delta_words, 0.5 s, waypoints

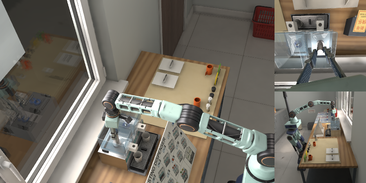R -228 1350 909, -8 100 3, -12 2 -99, 29. Base. Camera 1583, -6 75 66, 100 8 0

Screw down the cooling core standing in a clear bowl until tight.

R right 1 away 2 open 11 B500500500
